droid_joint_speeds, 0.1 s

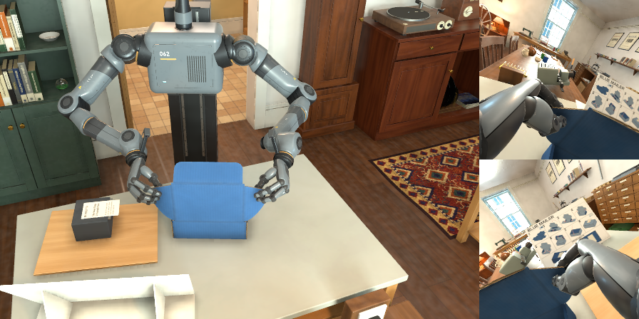R joints 33 47 -56 105 -13 -37 148, 650 -36 980, 45 78 -43, 87 -49 2, 0, tips 16 37 123, 24 51 124, 6 54 124, -14 58 121. L joints 8 55 -19 107 38 -22 91, 654 267 981, 45 -78 -44, -87 -49 -1, 0, tips 17 -36 123, 24 -50 124, 6 -53 123, -14 -43 56. Torso joints 664. Base. Camera 1665 205 1829, -81 0 -58, 0 100 1

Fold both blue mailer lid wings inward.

[-0.20, -0.46, 0.01, 0.12, -0.53, -0.94, 0.22, 1.00, 0.000, 0.000, 0.000, 0.000, 0.000, 0.000, 0.000, 0.000, 0.000, 0.000, 0.000, 0.000, -0.33, -1.08, 0.32, 0.32, -1.50, -0.67, 0.48, 1.00, 0.000, 0.000, 0.000, 0.000, 0.000, 0.000, 0.000, 0.000, 0.000, 0.000, 0.000, 0.000, -0.001, 0.000, 0.000, 0.00]
